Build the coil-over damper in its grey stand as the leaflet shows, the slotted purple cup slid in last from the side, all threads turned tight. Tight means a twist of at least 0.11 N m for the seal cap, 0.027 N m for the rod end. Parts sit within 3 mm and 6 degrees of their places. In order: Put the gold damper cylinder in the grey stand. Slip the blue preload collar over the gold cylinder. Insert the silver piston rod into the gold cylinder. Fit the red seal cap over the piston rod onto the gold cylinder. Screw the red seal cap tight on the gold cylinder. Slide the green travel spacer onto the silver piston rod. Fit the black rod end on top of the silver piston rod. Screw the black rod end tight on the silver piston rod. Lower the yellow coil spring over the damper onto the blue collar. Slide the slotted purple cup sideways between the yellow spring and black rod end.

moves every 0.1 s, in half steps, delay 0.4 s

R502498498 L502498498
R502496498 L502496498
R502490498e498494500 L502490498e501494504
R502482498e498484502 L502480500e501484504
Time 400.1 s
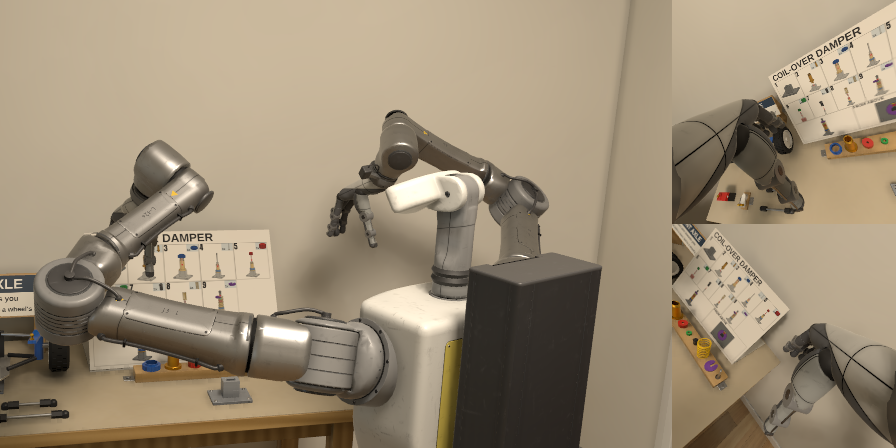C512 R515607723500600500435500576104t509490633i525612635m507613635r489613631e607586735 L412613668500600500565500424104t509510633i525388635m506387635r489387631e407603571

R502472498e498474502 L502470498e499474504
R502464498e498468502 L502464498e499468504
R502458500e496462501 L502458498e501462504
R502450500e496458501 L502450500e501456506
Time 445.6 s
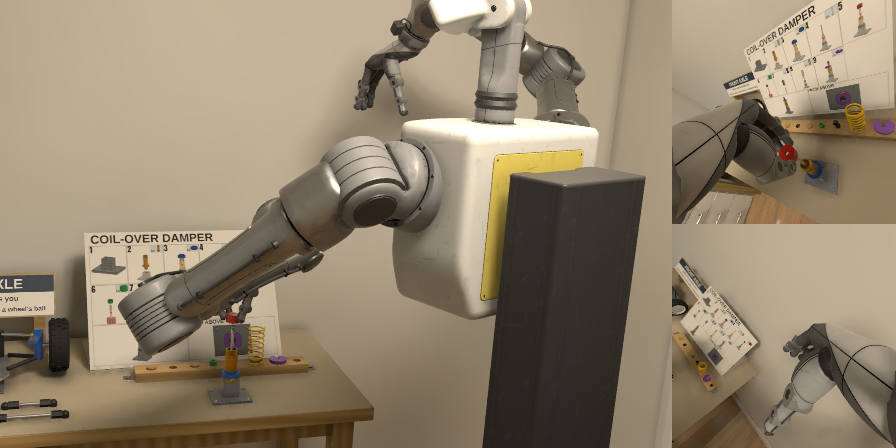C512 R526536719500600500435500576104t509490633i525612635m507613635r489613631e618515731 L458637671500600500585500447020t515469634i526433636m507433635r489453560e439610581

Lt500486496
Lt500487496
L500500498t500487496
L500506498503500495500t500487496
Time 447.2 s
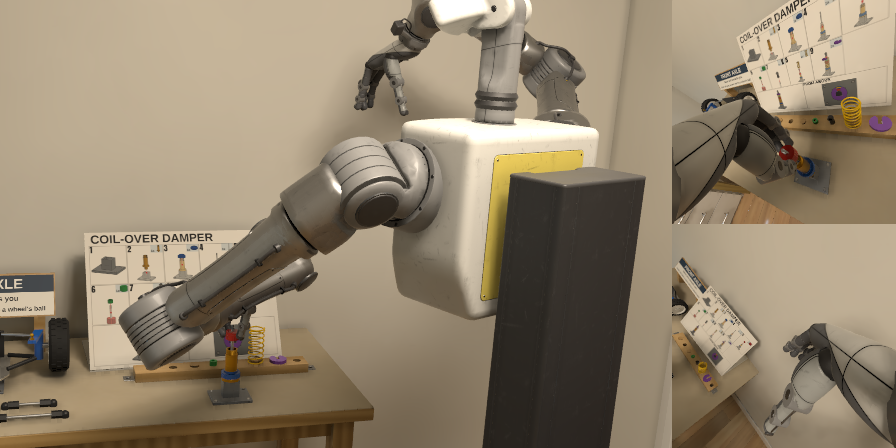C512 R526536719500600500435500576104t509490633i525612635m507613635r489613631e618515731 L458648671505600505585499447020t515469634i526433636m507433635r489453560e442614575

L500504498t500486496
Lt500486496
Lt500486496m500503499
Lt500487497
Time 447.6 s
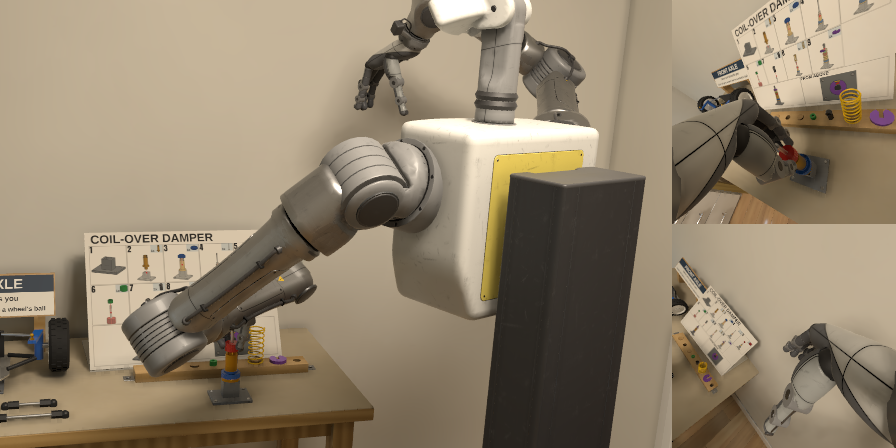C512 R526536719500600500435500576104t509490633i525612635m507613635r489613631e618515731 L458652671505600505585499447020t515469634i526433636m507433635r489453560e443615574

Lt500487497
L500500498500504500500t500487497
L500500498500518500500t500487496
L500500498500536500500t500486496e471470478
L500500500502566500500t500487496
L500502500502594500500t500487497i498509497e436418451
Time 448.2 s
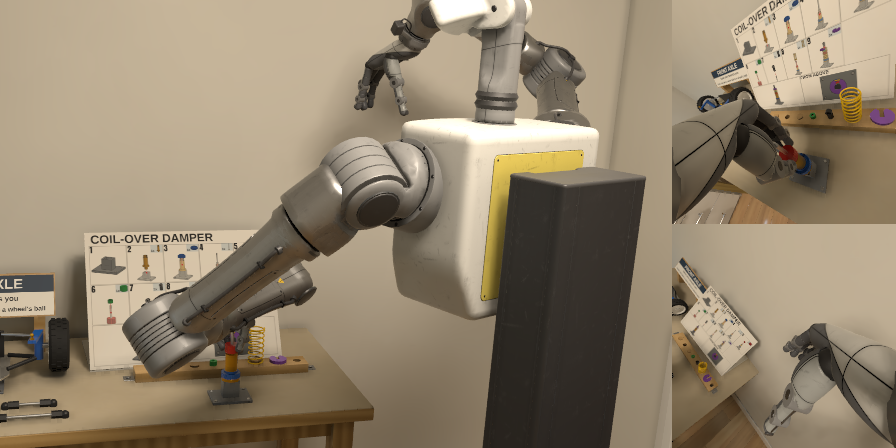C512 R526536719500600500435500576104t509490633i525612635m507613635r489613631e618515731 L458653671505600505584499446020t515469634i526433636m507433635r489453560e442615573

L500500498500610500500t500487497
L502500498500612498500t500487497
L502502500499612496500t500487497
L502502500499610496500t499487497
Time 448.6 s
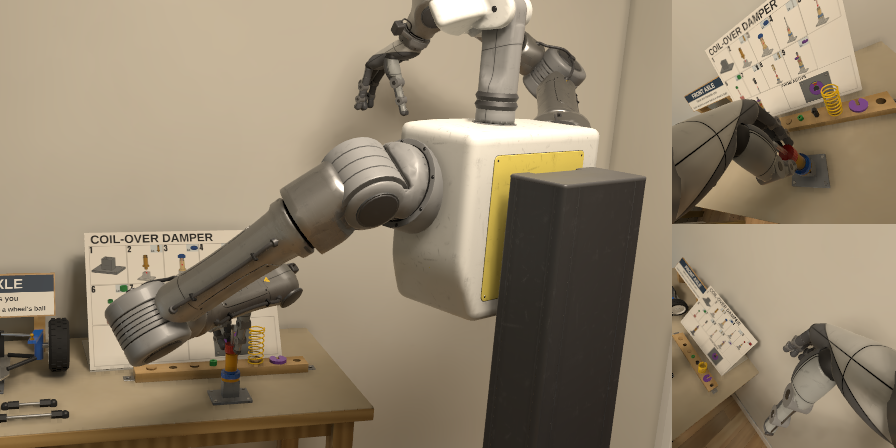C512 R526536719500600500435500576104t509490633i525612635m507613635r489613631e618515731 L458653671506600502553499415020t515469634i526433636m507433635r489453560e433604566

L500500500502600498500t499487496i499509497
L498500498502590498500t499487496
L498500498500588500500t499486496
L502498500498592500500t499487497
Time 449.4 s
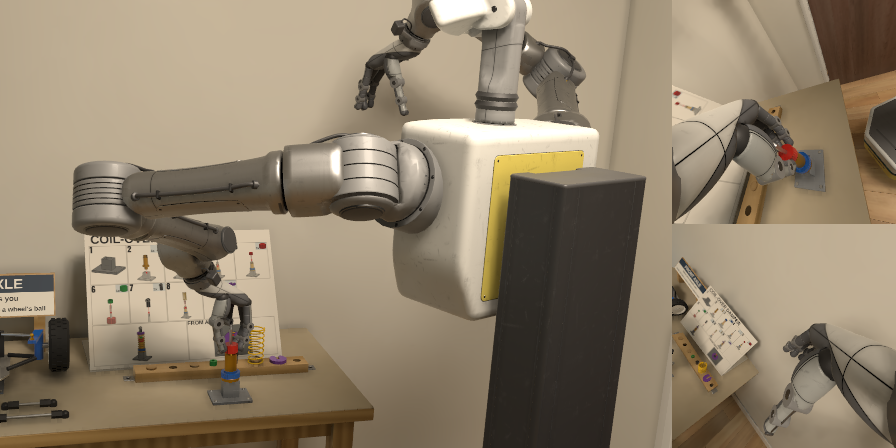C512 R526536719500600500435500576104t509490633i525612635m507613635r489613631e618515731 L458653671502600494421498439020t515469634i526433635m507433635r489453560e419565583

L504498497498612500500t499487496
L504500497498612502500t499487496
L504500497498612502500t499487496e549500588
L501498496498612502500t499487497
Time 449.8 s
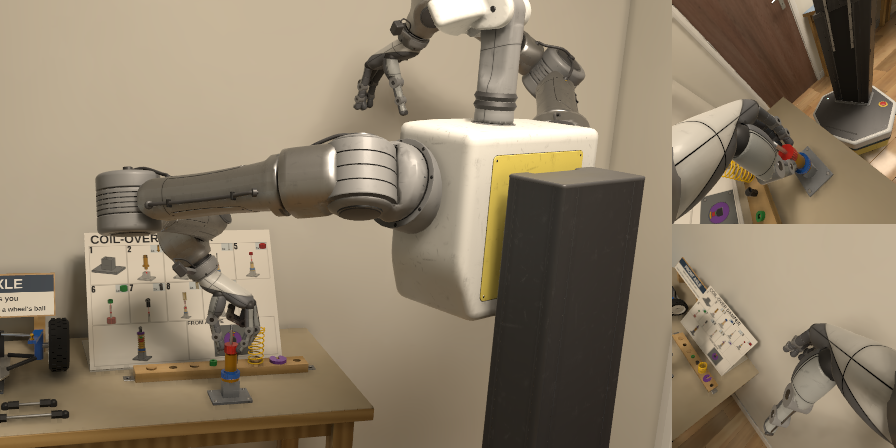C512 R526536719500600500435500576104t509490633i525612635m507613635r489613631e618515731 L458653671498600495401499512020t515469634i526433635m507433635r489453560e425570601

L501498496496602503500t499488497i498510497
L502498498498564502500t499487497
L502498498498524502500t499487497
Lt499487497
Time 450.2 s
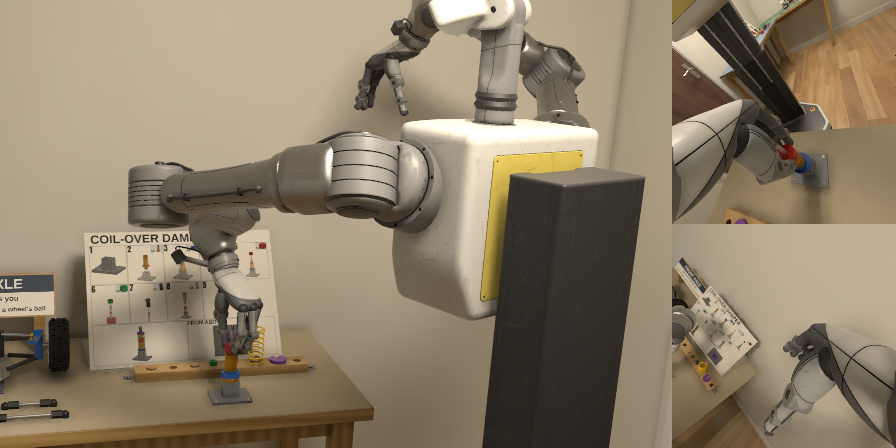C512 R526536719500600500435500576104t509490633i525612635m507613635r489613631e618515731 L458653671494600498440498580020t515469634i526433635m507433635r489453560e434569617

Lt499487496
Lt499487496
Lt499488496i498509497
L500500498500498500500t499494499i499504499m500502500
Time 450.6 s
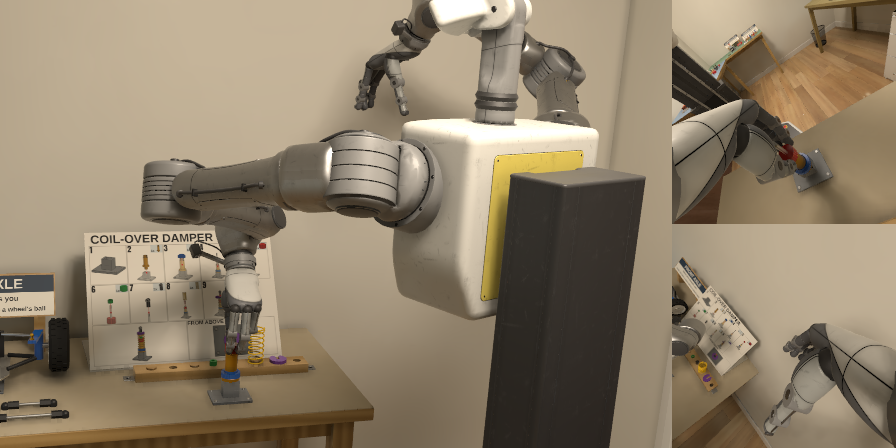C512 R526536719500600500435500576104t509490633i525612635m507613635r489613631e618515731 L459653671493600499465499594020t515469634i526433635m507433635r489453560e436569620

L500500498500492500500t500500501i500501500m500499500
L500498498501482496500t500501500i500499500e497500496
L497498496504474489500
L495500497506450487500t500501500i500499500m500499500
L497500496505418493500t500501500i500499500m500498500e471508452
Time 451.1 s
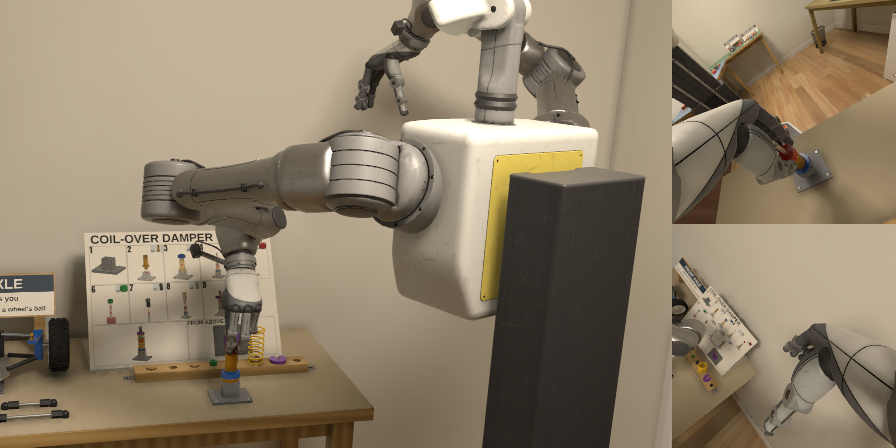C512 R526536719500600500435500576104t509490633i525612635m507613635r489613631e618515731 L458653671493600498464499593021t515470634i526433636m507432635r489453560e436569620

L497500496502396498500t499504500i500494500m500495500r500501501
L499498496500390498500t500503500m500495500r500502505
L499498496502390498500t500501500i499496500r500503507e461502413
L499498496502390500500r500503507
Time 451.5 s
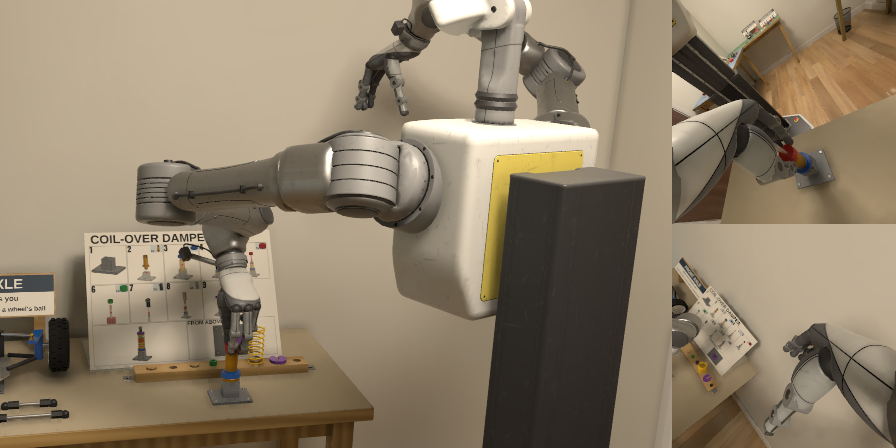C512 R526536719500600500435500576104t509490633i525612635m507613635r489613631e618515731 L458653671499600500438500579024t515471634i527431636m507431635r489453560e432570613

L499498496502388500500r500501506
L499498496502388500500e471482411
L499498496502396500500
L502498498504408499500r500500501
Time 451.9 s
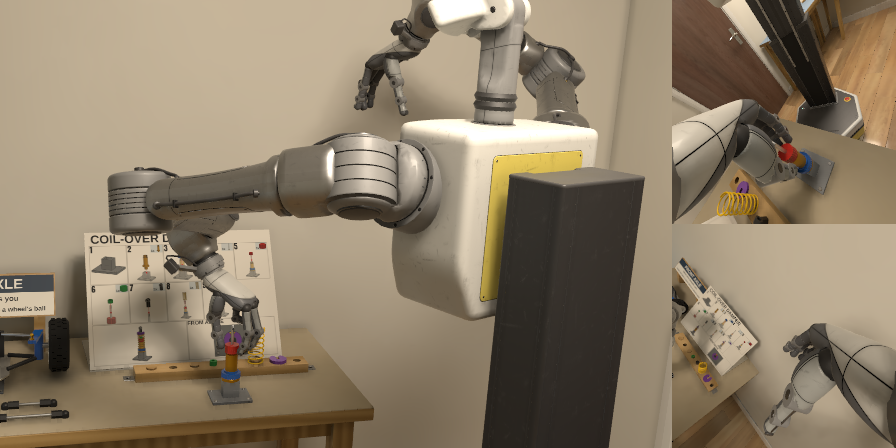C512 R526536719500600500435500576104t509490633i525612635m507613635r489613631e618515731 L458653671499600500401499511032t515474634i526425636m507426635r489456566e424570596

L508498497504416497500e498540430
L510498497504416497500e518608415
L504500497504408499500e535636420
L502498498502400502500
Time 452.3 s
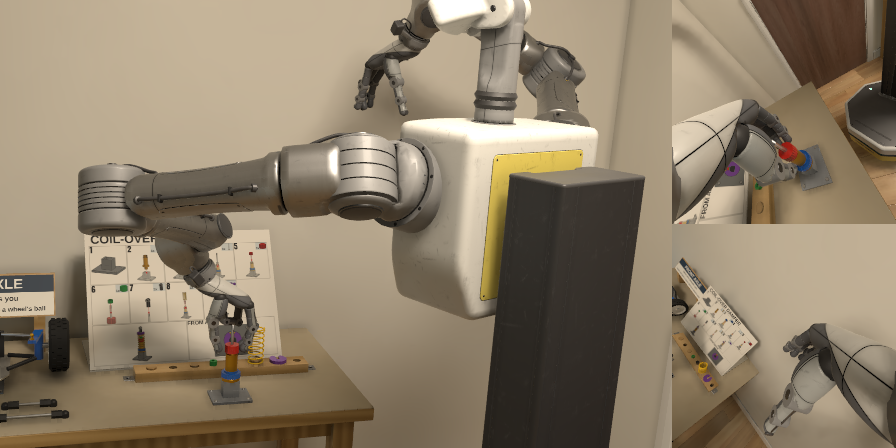C512 R526536719500600500435500576104t509490633i525612635m507613635r489613631e618515731 L457653671498600498416498445032t515473634i526425636m507425635r489456571e419566583

L502498498503394504500
L502498500503390504500
L502498500503388504500
L502498500503388504500
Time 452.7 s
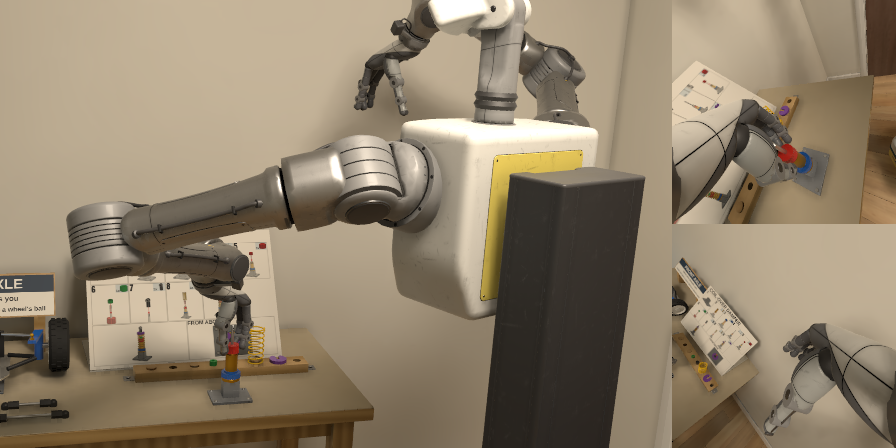C512 R526536719500600500435500576104t509490633i525612635m507613635r489613631e618515731 L458653671501600498474499403032t515473634i526425636m507425635r489457571e424588565

L502500500500388502500e575580574
L504498497500416502500e553546569
L504496499499460504500
hold
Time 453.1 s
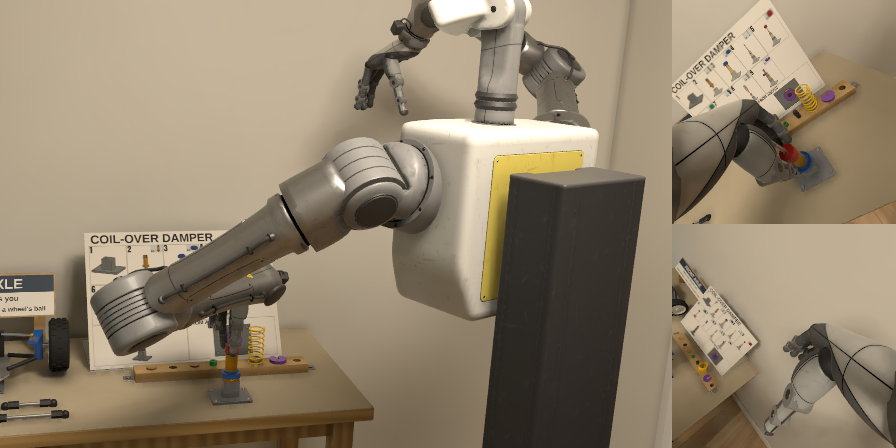C512 R526536719500600500435500576104t509490633i525612635m507613635r489613631e618515731 L458653671501600500550499414032t515473634i526425636m507425635r489457571e439612568

hold
Lt500499500i500502500m500501500
L501496496500502500500t501496500i500505500m500504500
L502496498500506500500t501494500i500506500m500505500
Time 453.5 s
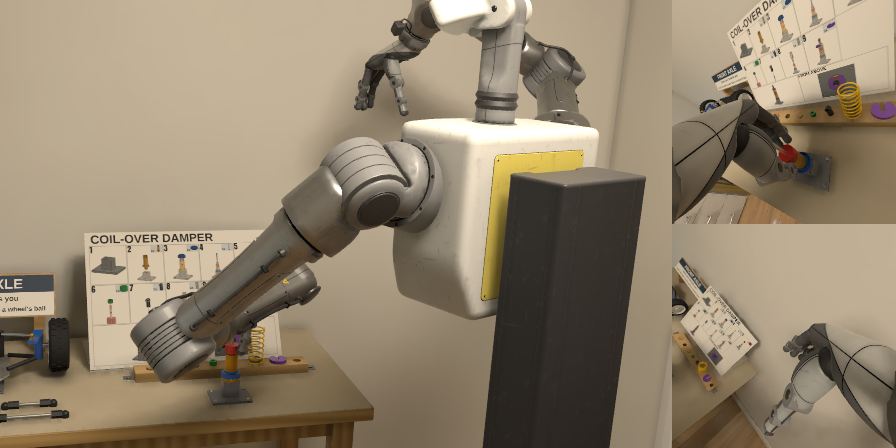C512 R526536719500600500435500576104t509490633i525612635m507613635r489613631e618515731 L458653671500600500585500447032t515473634i526425636m507425635r489457571e446618576

L502496498500508500500i500505500m500505500
L502496498500510500500t500497499i500502499m500501499
L500498498502516500500t501489497i499506498m500504498r500500498
L500498498502528500500t501482495i499509497m499507497r500500497
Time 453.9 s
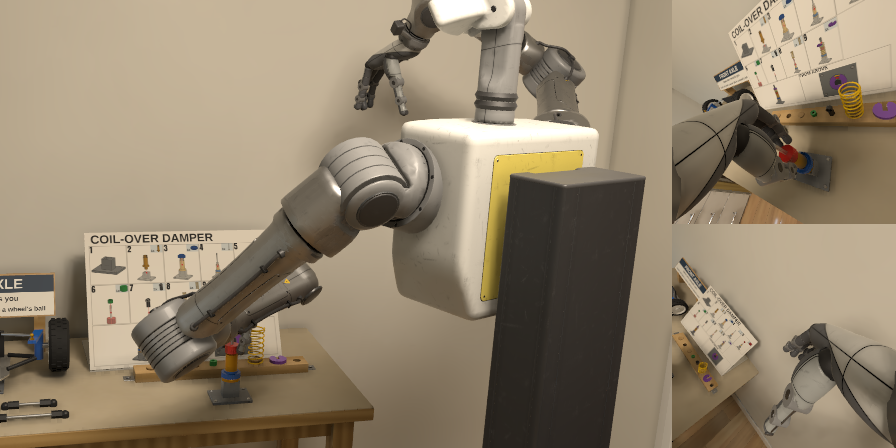C512 R526536719500600500435500576104t509490633i525612635m507613635r489613631e618515731 L458653671500600500584500447029t515472634i526428636m507427635r489457571e446618576

L499498496500560500500t501482494r500500497e454452458
L500498498500592500500t501483494i498510497m500507497r500500497
L500498498500608500500t501481494i498512497m500509497r500500497
L500498498502612498500t501482494r500500497e431392468
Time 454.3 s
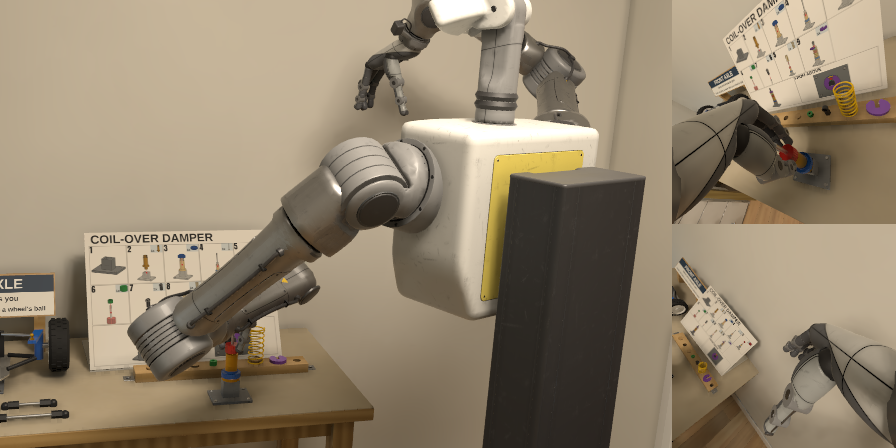C512 R526536719500600500435500576104t509490633i525612635m507613635r489613631e618515731 L458653671500600500580500440021t515468634i526431635m507431635r489457571e444617575

L500500498502612498500t501481494i498512496r500499497
L500500498499608496500t501482494m500508497r500499497
L500498498499598496500t501483495i498510497m500507498r500499497
L498498498500588498500t501484495i499509497
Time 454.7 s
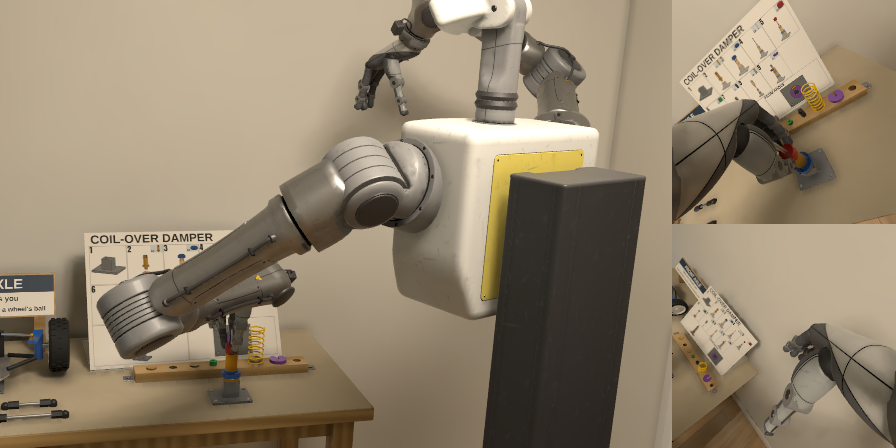C512 R526536719500600500435500576104t509490633i525612635m507613635r489613631e618515731 L458653671499600499523499403019t516467634i526432636m507432634r489456566e429598564

L498498498500582498500t501484496m500506498r500499498
L500498498500582498500t501484496
L502498498500586498500t500485496r500499499
L504498497498594498500t500485496i498508498r500499499
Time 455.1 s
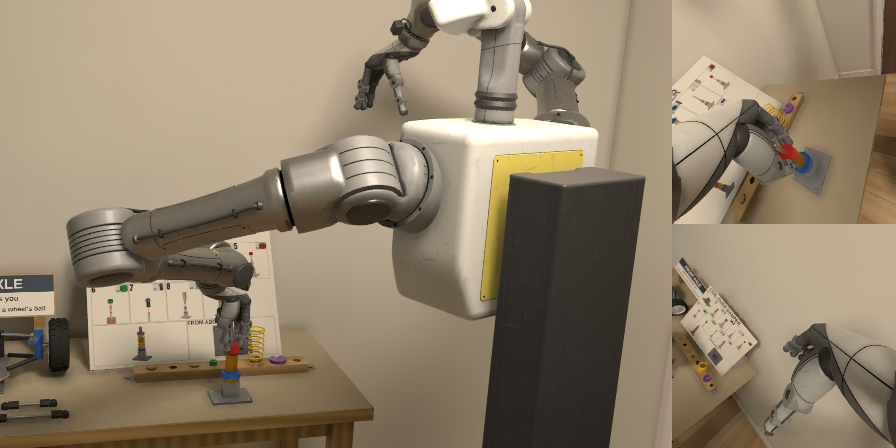C512 R526536719500600500435500576104t509490633i525612635m507613635r489613631e618515731 L458653671499600500450499413019t516468634i525432635m507432635r489455562e419572572

L504498499498604498500t500486496m500505498
L504498499498610500500t500487496
L504498497498612500500t500488496i499508498e542512605
L504498497496612501500t500488497m500505498
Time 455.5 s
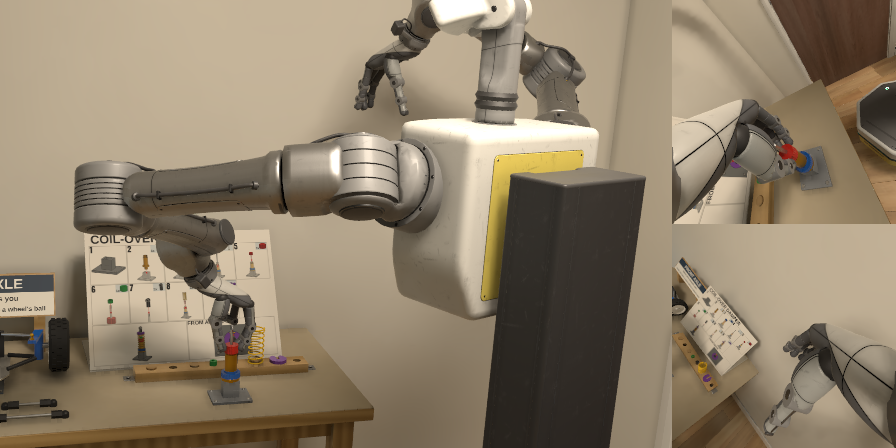C512 R526536719500600500435500576104t509490633i525612635m507613635r489613631e618515731 L458653671499600501410500457019t516468634i526432635m507432635r489454560e420567586

L504498497496612503500t500487497
L504498497498612502500t500486496e547496588
L502498498498610502500t500486496i499507498
L502498498498580502500t500487496
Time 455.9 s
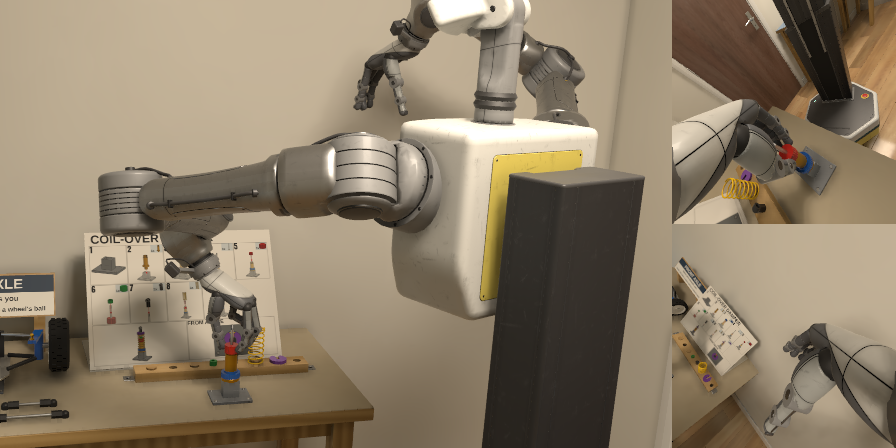C512 R526536719500600500435500576104t509490633i525612635m507613635r489613631e618515731 L458653671500600502403500525020t516468634i525432635m507432635r489454560e425570600

L502498498498536502500t500488497m499504499
L499498496498510502500t500488497
L499498496t500488497
Lt500488497i499506498
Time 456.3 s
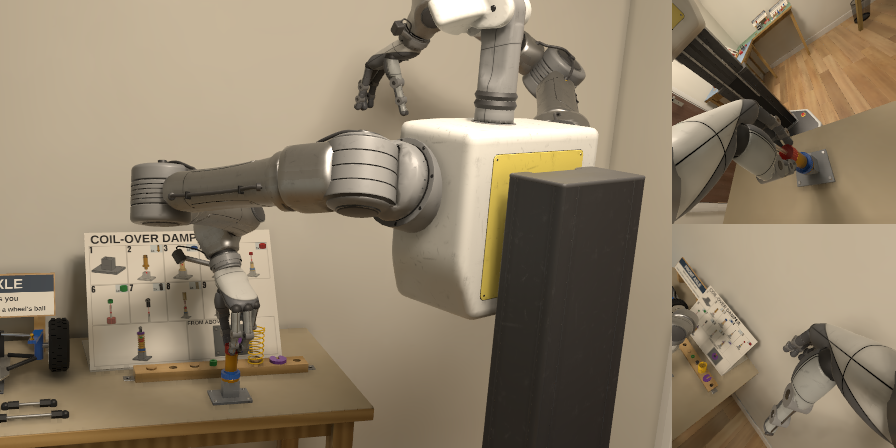C512 R526536719500600500435500576104t509490633i525612635m507613635r489613631e618515731 L458653671501600501458499591020t516468634i526432636m507432635r489454560e435569618

Lt500490497
L502498498500496500500t500495499i500503499m500502499
L501498496500490500500t500501500i500500501m500499500
L499498496500482500500i500499500
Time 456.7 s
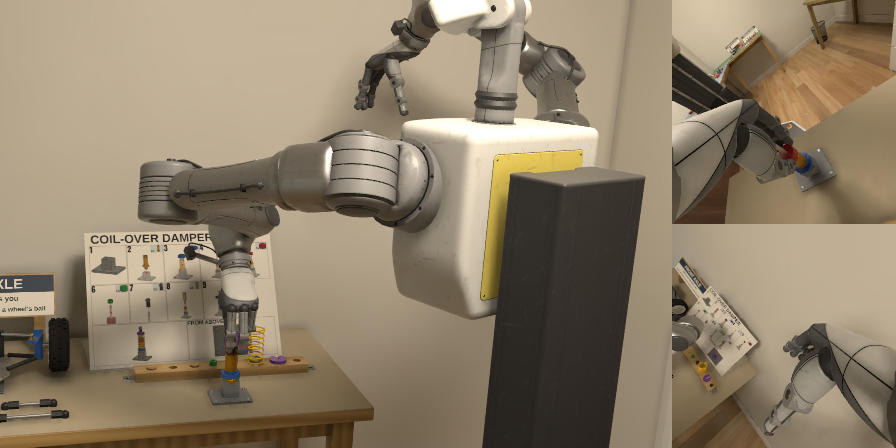C512 R526536719500600500435500576104t509490633i525612635m507613635r489613631e618515731 L458653671500600500466500594020t515468634i526432635m506432635r489454560e435569619

L499500496500472500500m500499500
L500500498502446500500t500501500i500499500m500499500e487504480
L500498498502414500500t500502500i500498500m500498500
L499498496502396500500t499504500i500495500m500496500
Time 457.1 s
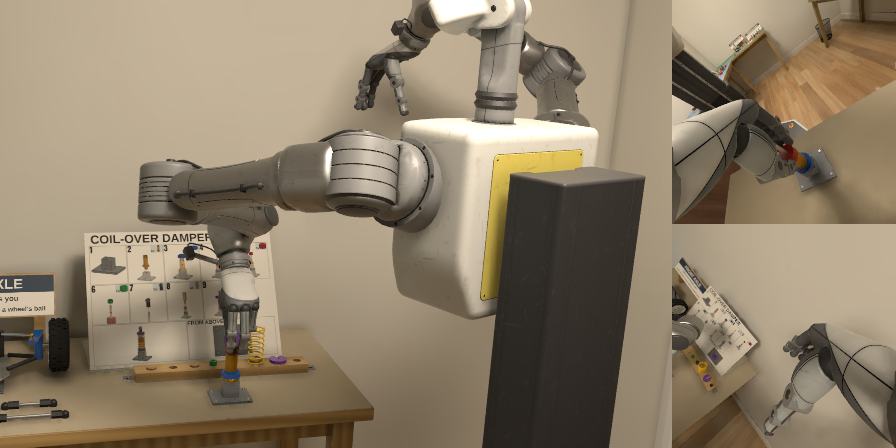C512 R526536719500600500435500576104t509490633i525612635m507613635r489613631e618515731 L458653671500600500459500591023t515470634i526431636m506431635r489454560e435569618

L499498496502390498500t500503500i500496500e460504423
L499498496502388498500t500501500r500502504
L500496498502388498500m500499500r500503507e462494408
L499498496502390500500i499500500r500503507
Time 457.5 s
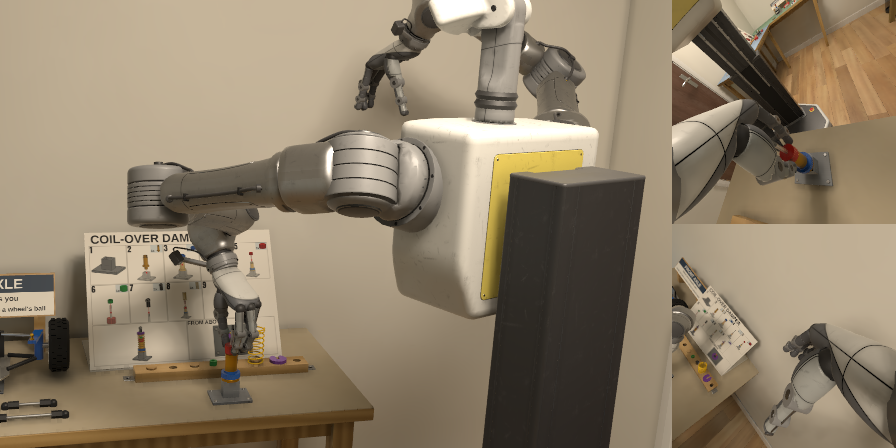C512 R526536719500600500435500576104t509490633i525612635m507613635r489613631e618515731 L459653671499600500417499556027t515472634i526428636m506429635r489454560e429570609

L498498498502390500500r500501506
L499498496502398500500r500500504e479478428
L502496498504408499500m501499500r500500503
L506498497504416499500r500500502e498540430
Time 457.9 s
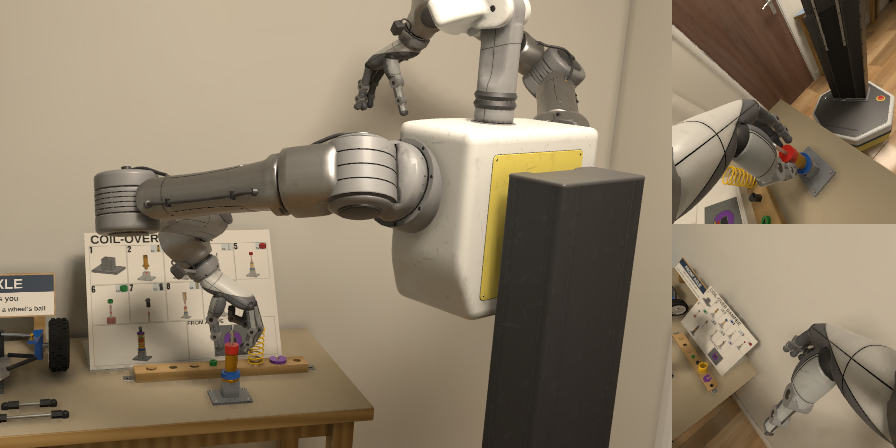C512 R526536719500600500435500576104t509490633i525612635m507613635r489613631e618515731 L458653671499600499402498479031t515473634i526426636m506426635r489457566e422568590

L510498497504414497500e518610415
L504500497504408499500e535636420
L500498498504400501500
L502498500505392503500
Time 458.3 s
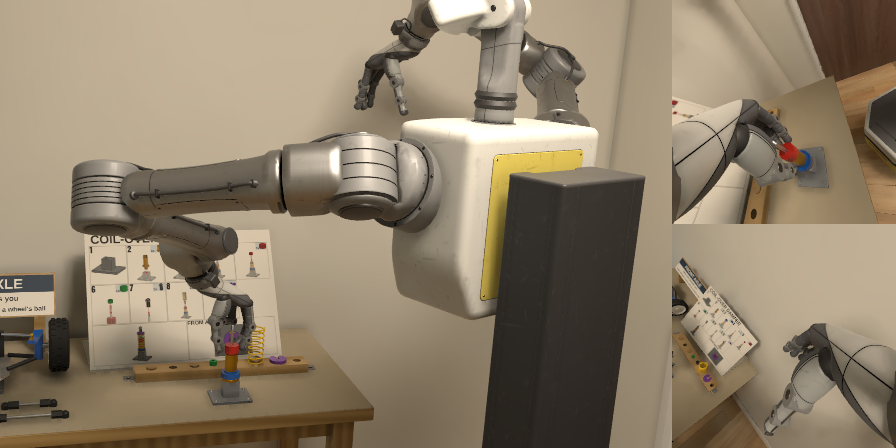C512 R526536719500600500435500576104t509490633i525612635m507613635r489613631e618515731 L458653671499600498438498421031t515473634i525426636m507426635r489457571e419568576

L502498500503388504500
L502498500503388504500
L502498500500390502500e575596556
L502498500500390502500e568572577
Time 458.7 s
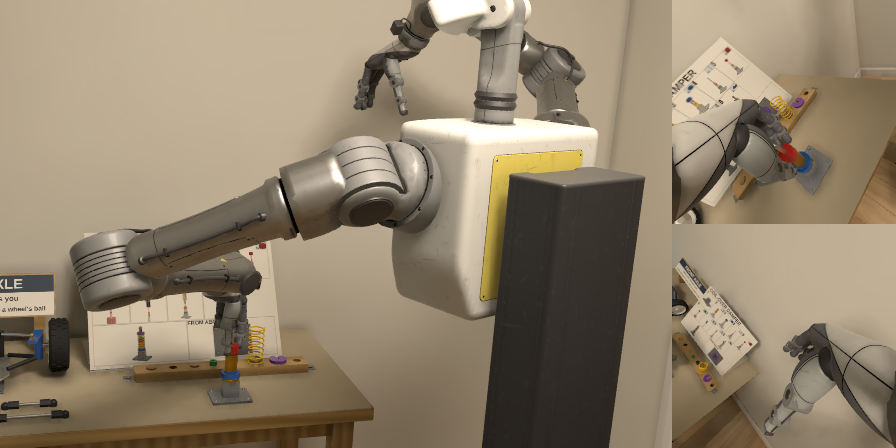C512 R526536719500600500435500576104t509490633i525612635m507613635r489613631e618515731 L458653671501600499495499400031t515473634i525426636m507425635r489457571e424588564

L502498498501420504500
L504496497499464504500
L502498498
hold
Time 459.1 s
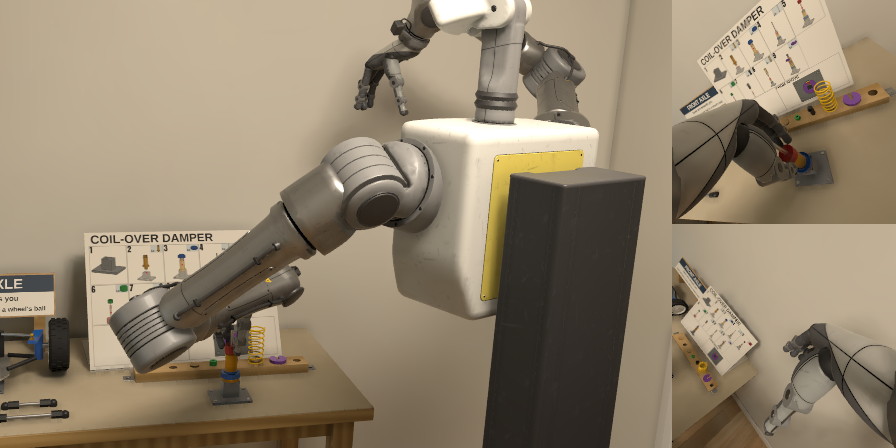C512 R526536719500600500435500576104t509490633i525612635m507613635r489613631e618515731 L458653671502600500568499427031t515473634i525426636m507425635r489457571e439612568

L500498498500500502500t500499500i500502499
L500498498500502502500t501496500i500506499m500504500
L500498498500506500500t501495500m500505500
L500498498500508500500t501495500i500504500
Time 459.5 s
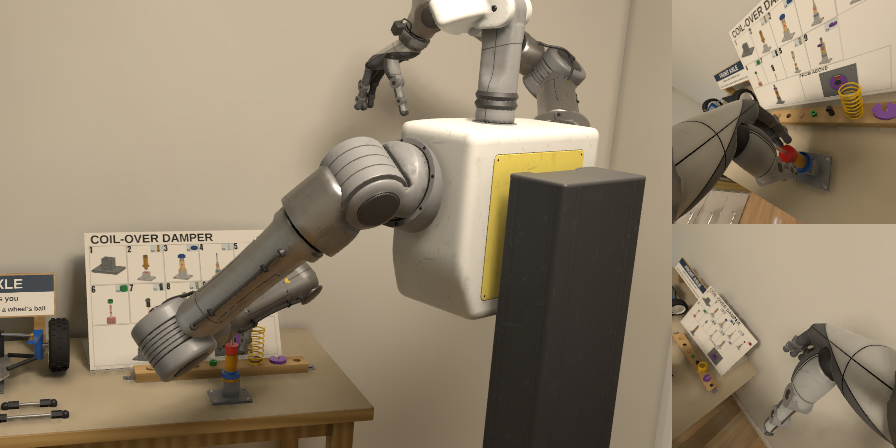C512 R526536719500600500435500576104t509490633i525612635m507613635r489613631e618515731 L458653671500600500585500447031t515473634i525426636m507425635r489457571e446618576

L502498498500508500500t500498499i500499500m499500500
L502498498500514500500t501485496i499506499m499505498r500499498
L500498498500522500500t502474491i498512496m499511495r500500497
L498498498502550500500t503472489i498515495m500513494r500500497e459458466
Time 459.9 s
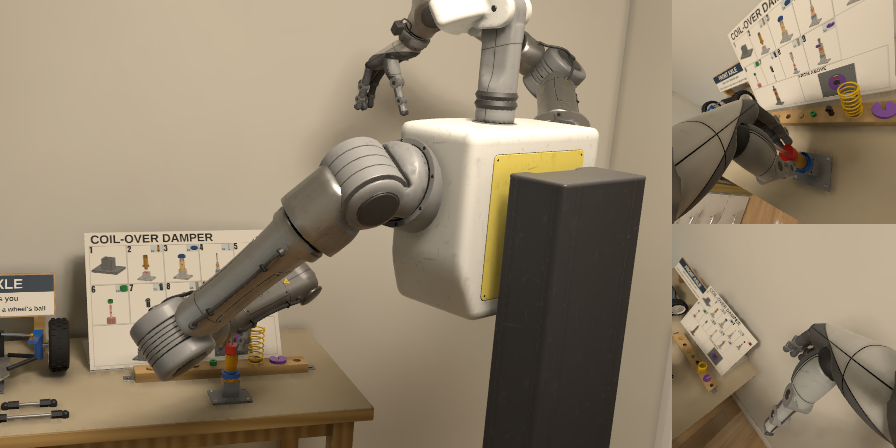C512 R526536719500600500435500576104t509490633i525612635m507613635r489613631e618515731 L458653671500600500583500444023t515470634i525431635m507430635r489457571e445617576

L500498498500584500500t502474490i498516494m500513495r500500497
L499498496500606498500t502476491i498515495m500512496r500500497
L500500498502610498500t501478492m499511496r500500497e431396459
L500500498502612498500t501479492i498513496m500510496r500499497
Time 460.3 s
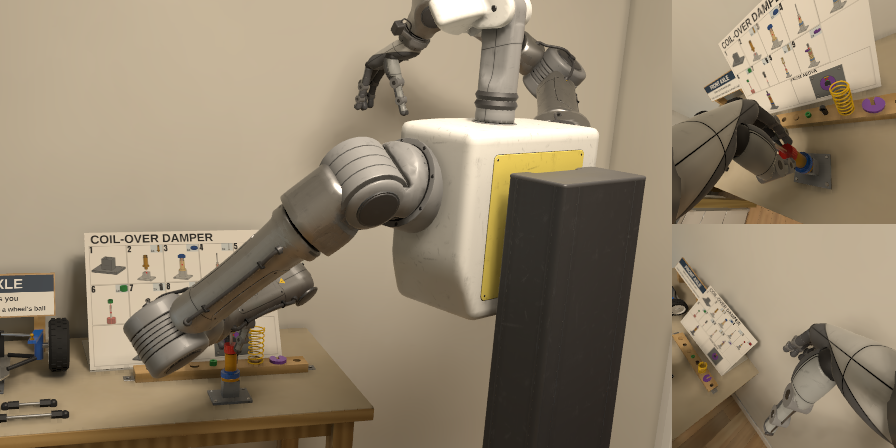C512 R526536719500600500435500576104t509490633i525612635m507613635r489613631e618515731 L458653671499600500570500429018t516466633i525431635m506431634r489457569e440613572

L502500498500612498500t501481494i498511497m500508497r500499497
L500500498499602496500t501482494i499510497r500499497
L498498498499590496500t501483495i499509497m500506498r500499497
L498498498500582498500t500484495e483404575
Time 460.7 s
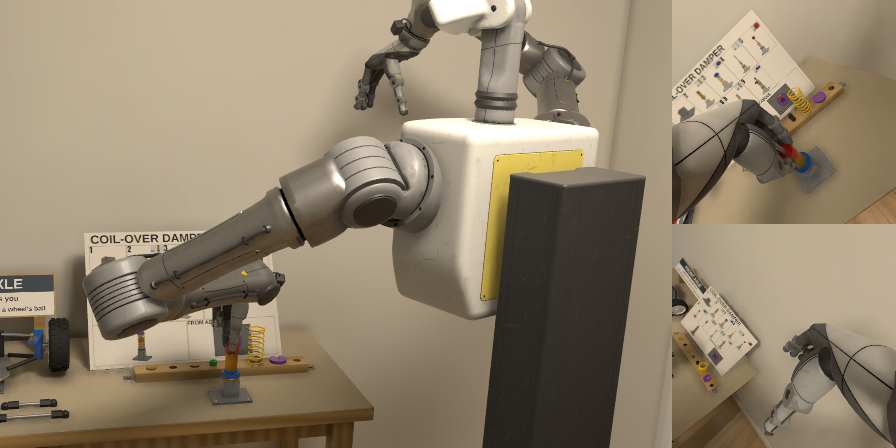C512 R526536719500600500435500576104t509490633i525612635m507613635r489613631e618515731 L458653671499600499509500400018t516466634i525432635m506432634r489456565e430598564

L498498500500582500500t500484495r500499499e498452571
L502498500500584498500t500485495r500499499
L504498499498592498500t500484495
L504498499498602498500t500483495
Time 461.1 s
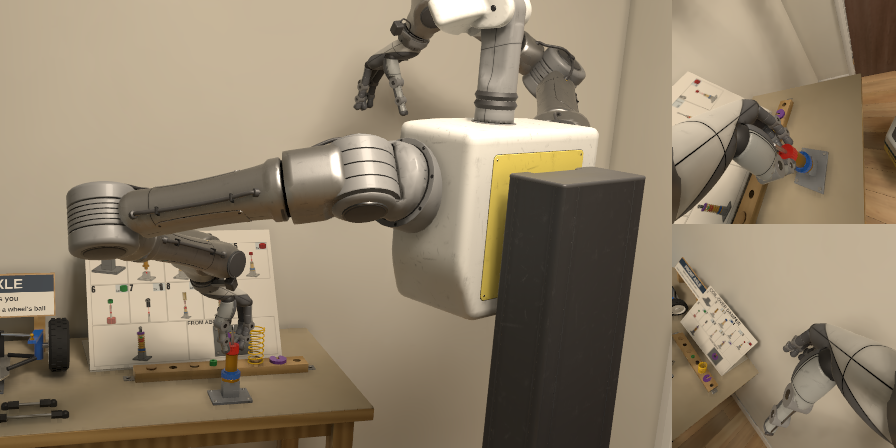C512 R526536719500600500435500576104t509490633i525612635m507613635r489613631e618515731 L458653671499600500436499423019t516467634i526432635m507432634r489455561e419568575

L504498499498608498500t501482494i498510497
L504498499498612500500t501482494m500507497
L504498497498612500500t500482494e544504607
L504498497496612501500t500482494
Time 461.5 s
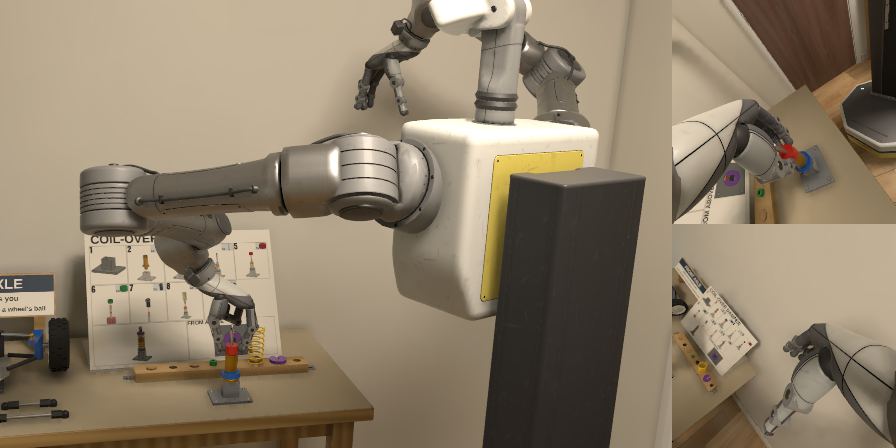C512 R526536719500600500435500576104t509490633i525612635m507613635r489613631e618515731 L458653671499600501402499479019t516467634i526432635m507432634r489454560e421569589

L504498497496612503500t500481494
L504498497498612502500t500481494e545496576
L502498498498592502500t500481494
L502498498498550502500t500482494
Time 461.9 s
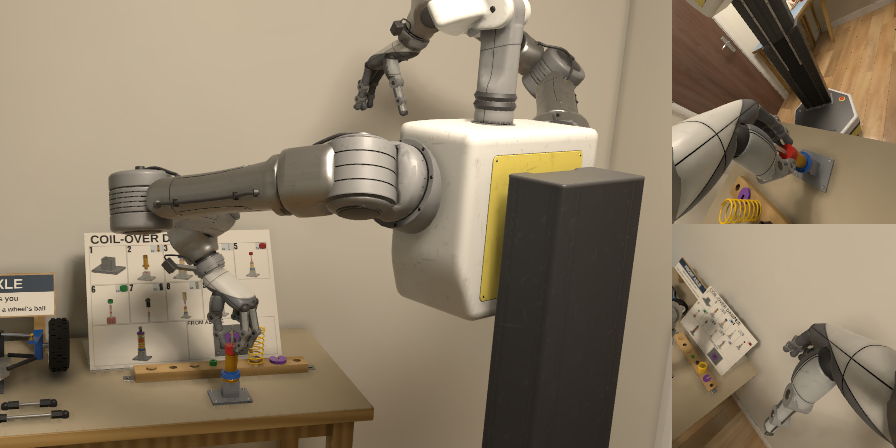C512 R526536719500600500435500576104t509490633i525612635m507613635r489613631e618515731 L458653671501600501417500556019t516467634i526432635m507432634r489454560e429570608

Lt500482494
Lt500482495
Lt500482494i498511497
Lt500482494
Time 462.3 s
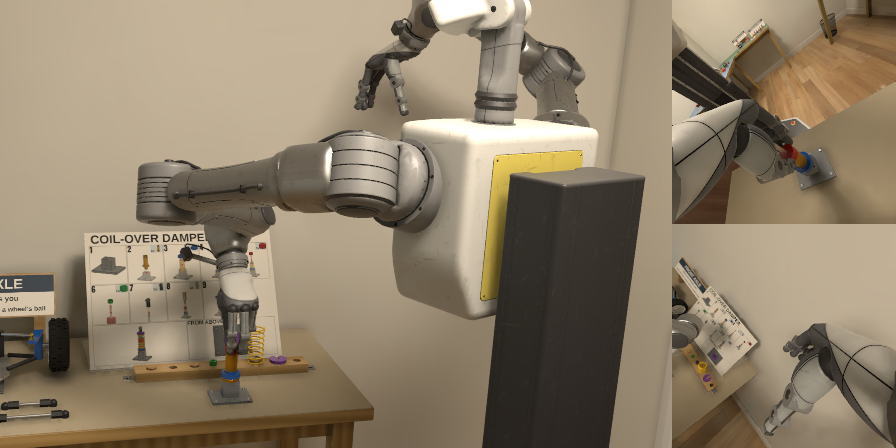C512 R526536719500600500435500576104t509490633i525612635m507613635r489613631e618515731 L458653671500600500465500594019t516467634i526432635m507432634r489454560e435569619

Lt500482494i498510497m500507498
L499500496t500483495m500506498
L499500494t500483495
Lt500484495i498509497
Lt500484495m499505498
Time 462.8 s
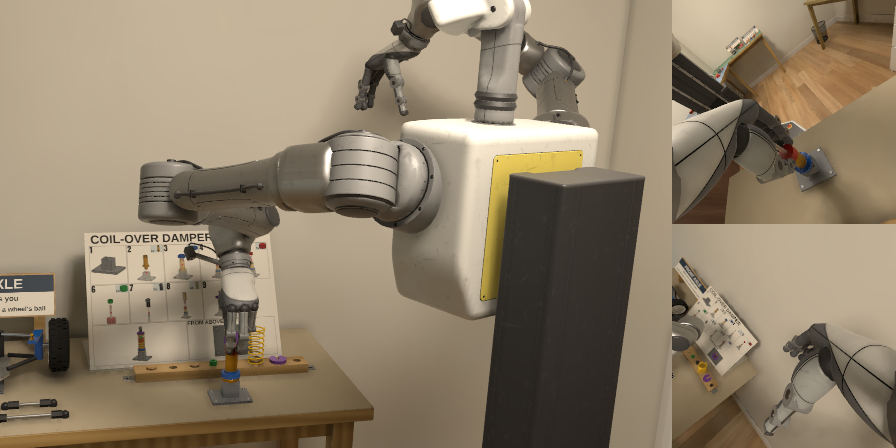C512 R526536719500600500435500576104t509490633i525612635m507613635r489613631e618515731 L458653671500600500465500594019t516467634i526432635m507432634r489454560e435569619

Lt500485495
Lt500488497i499507498m500504499
L500498498500496500500t500495499i500503499m501502500
L500498498500490500500t500501500i500499500m501500500
L499500496500480500500m500499500
L499500496500468500500i500499500
